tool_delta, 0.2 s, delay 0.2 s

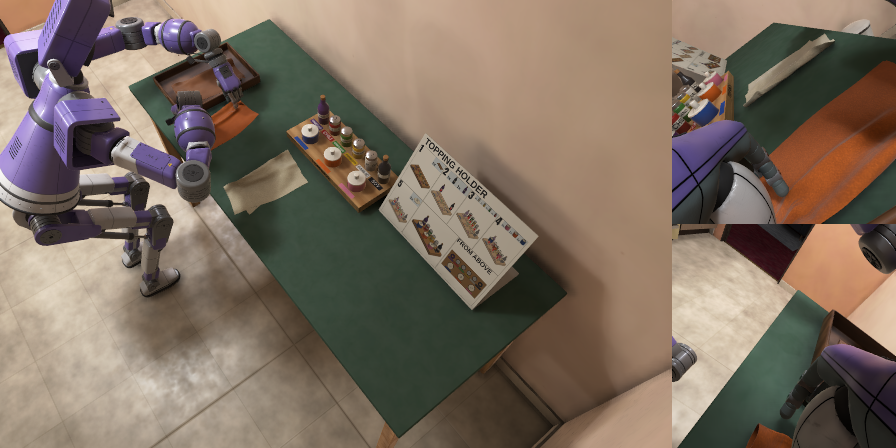R -536 1343 1214, 2 100 -2, -61 3 79, 22, tips 15 21 125, 15 73 125, 6 44 74, -10 40 66. L -391 1342 1338, 4 100 -6, -61 7 79, 19, tips 15 -23 124, 15 -71 125, 6 -43 74, -10 -40 66. Base. Camera 1367, -1 85 52, 100 1 0

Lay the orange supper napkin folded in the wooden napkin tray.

R500500508501500499499t500500500i500500500m500500499r500500500 L500501509500500500499t500500500i500500500m500500499r500500499 B500500500
